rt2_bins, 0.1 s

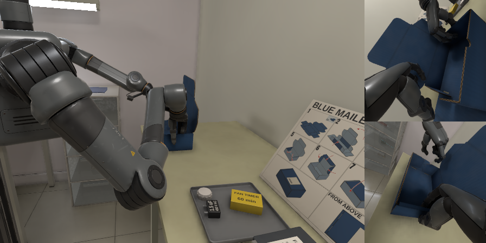R 504 -5 50, -4 -5 -100, 68 73 -7, 14, tips 17 30 124, 25 59 124, 6 63 124, -13 40 67. L 588 209 93, 49 0 -87, -48 83 -27, 29, tips 17 -15 108, 27 -78 109, 6 -44 75, -13 -41 66. Base. Camera 74 -711 407, 52 79 -32, 84 -53 4

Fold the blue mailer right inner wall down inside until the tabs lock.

0 128 128 128 128 128 128 220 128 128 128 128 127 128 128 128 128 128 128 128 126 131 128 124 135 121 177 128 128 128 128 128 128 128 128 128 128 128 128 128 128 128
